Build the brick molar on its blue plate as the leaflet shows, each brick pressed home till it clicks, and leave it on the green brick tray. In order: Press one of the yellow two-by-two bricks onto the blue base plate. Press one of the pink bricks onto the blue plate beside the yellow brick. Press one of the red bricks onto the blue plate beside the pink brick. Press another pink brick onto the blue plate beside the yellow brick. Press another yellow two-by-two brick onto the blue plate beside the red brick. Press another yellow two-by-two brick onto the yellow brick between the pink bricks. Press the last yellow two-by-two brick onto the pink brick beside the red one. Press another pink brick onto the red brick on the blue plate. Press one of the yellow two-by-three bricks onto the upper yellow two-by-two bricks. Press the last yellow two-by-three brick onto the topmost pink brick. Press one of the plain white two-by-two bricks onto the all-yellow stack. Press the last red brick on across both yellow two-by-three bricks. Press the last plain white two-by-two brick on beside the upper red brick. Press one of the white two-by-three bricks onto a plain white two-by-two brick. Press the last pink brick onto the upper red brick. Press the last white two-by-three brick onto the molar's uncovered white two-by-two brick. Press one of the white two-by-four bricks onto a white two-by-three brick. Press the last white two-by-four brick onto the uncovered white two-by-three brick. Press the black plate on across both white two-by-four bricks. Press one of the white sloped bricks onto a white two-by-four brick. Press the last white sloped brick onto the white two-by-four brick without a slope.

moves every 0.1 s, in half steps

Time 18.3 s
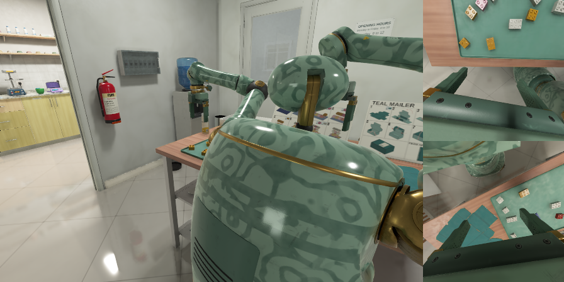C521 R583543394501600500441500581110e629505341 L484559490500600500558500419110e549525464

R499500498 L499498498
R499494498 L499494498
R496480498e490478492 L496482498e495486496
R495466496502500499500e484460486 L496466498502500499500e492472491
R494454494e481452484 L495454496e490460487
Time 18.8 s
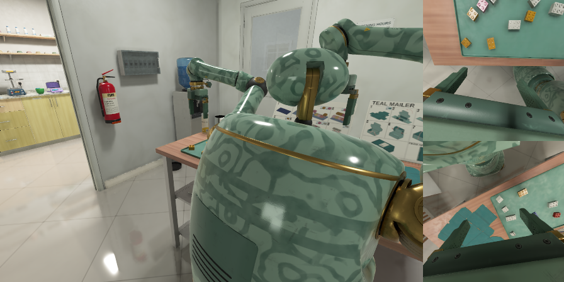C521 R582537394501600501441500581110e627501339 L484554490501600501558500419110e547521463

R497450495e480454487 L498450497e489458486
R500454500e483456487 L500454500e490462487
R500460500e485458491 L500460500e491466489
R499464498e488460491 L499464498e494466490
R500462500e488460491 L499462498e494464490
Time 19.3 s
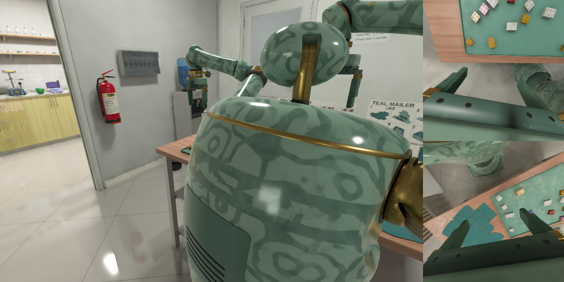C521 R582525394501600501441500581110e622489335 L484542490500600500558500419110e545510460

R503458501e485458491 L500458500e493464488
R500462500e488462491 L500462500e494466490
R500466500e489464493 L503464501e495468492
R503470501e491466494 L503468501e496474493
R503484501e496476498 L503484501e500486496
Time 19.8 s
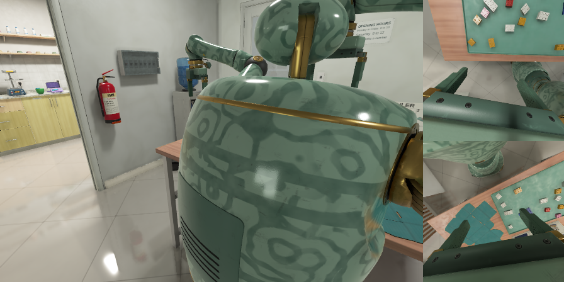C521 R582516394501600501441500581110e619478333 L484532490500600500558500419110e544501457

R503496501498500501500 L501496502498500501500
hold
R501500502500500500500 L500498500500500500500
hold
hold
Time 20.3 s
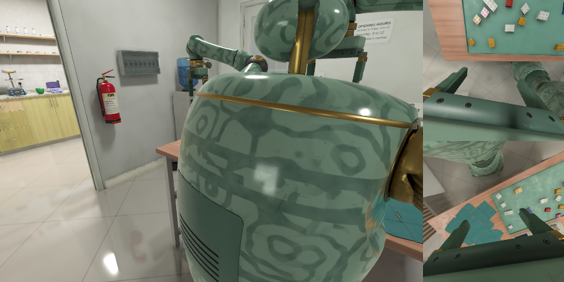C521 R583516394501600500441500581110e619477333 L485532490500600500558500419110e544501457

B500502502
R499498498 B502507508
B504515516
B506523524
B507530532
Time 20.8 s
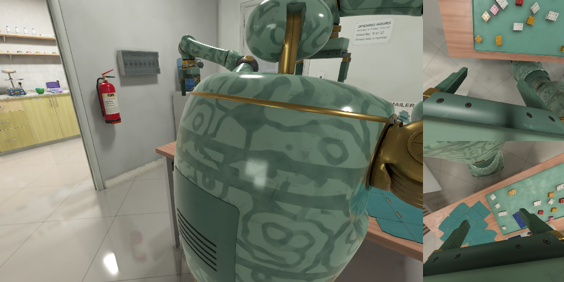C521 R576516405501600500436500577110e617477343 L473532495500600500563500422110e536501464

B508537540
B509543546
B511549552
B512554557
B512558562
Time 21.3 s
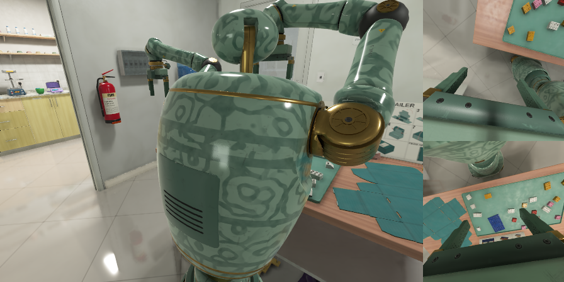C521 R549516440500600500422500563110e602477384 L430532507500600500577500436110e500501488

B512561566
B513563567
B513565569
B513565569
B513563567
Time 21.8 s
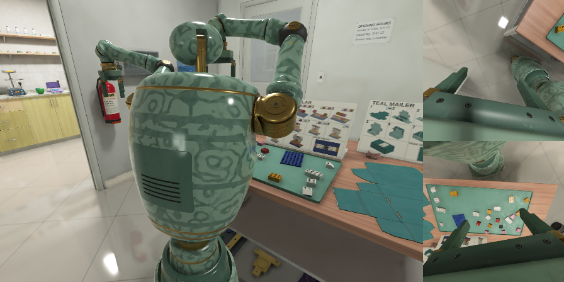C521 R503516476501600500409501541110e569477436 L370533510500600500591500459110e444501509

B513561565
B512560564
B511556559
B511551554
B510545549
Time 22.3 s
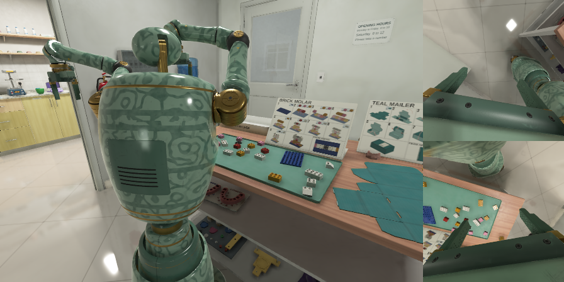C521 R461516495501600500402501521110e529477473 L323532501500600500598500479110e390501515

B509538541
B508533535
B506524526
B504517519
B502509510
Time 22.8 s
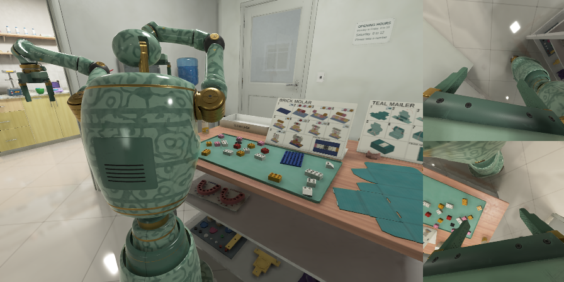C521 R435516502501600501400501509110e505477489 L298533491500600500600500491110e363501513

hold
hold
hold
hold
hold
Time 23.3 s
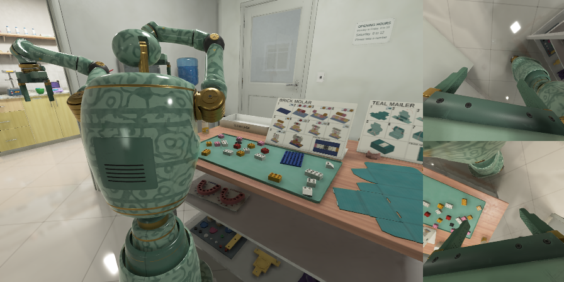C521 R434516502500600501400500508110e504477489 L297532490500600500600500491110e362501513

hold
hold
R527516498500506500460
R552532496500510500460
R571542496500514500460
R578548494500518500500
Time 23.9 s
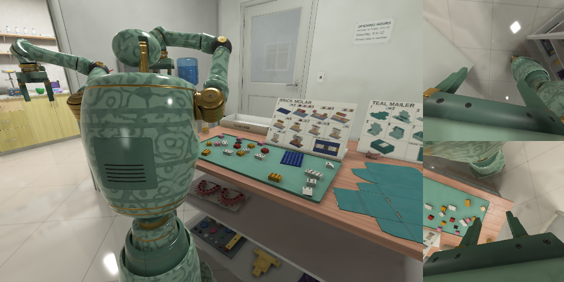C521 R444522501500600501401500515049e515480491 L297532490500600500600500491110e361501513

R581554494500518500500
R584558495499516498500
R584560495499518498500
R581558494500518500500
R583560493500518500500
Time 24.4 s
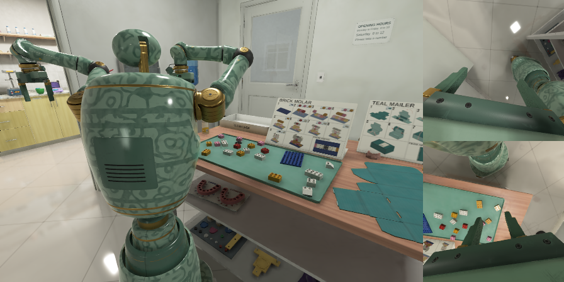C521 R465537500500600501405500530049e539492488 L297532490500600500600500491110e361501513

R581560494499516498500
R578562494499516498500
R580564493499518498500
R581564494499518498500
R580564495500518500500
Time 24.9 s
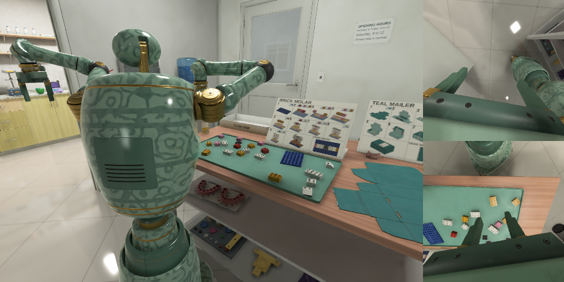C521 R490556499500600500412500547049e559506477 L297532490500600500600500491110e361501513

R577566495502518499500
R577568495501518497500
R577568495499516498500
R577568495499516498500
R574568494502518499500
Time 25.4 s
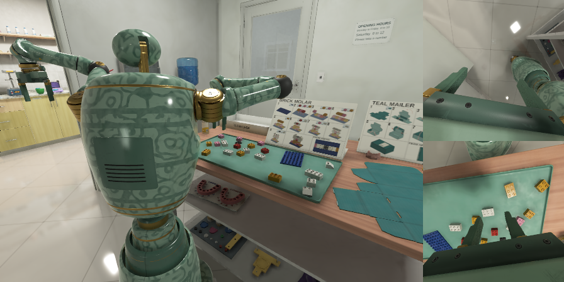C521 R511575498500600499421500561049e572521459 L297532490500600500600500491110e361501513

R575568496502518499500
R573568497501518497500
R571570496499518498500
R569566497499518498500
R560558498502516499500
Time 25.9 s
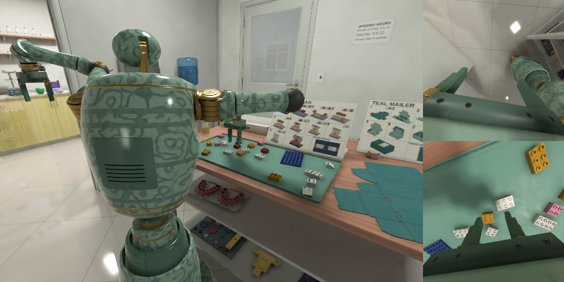C521 R529593497499600499431500573049e577531441 L297532490500600500600500491110e361501513

R546544498502514499500
R531530497501512497500
R516516499501508497500
hold
hold
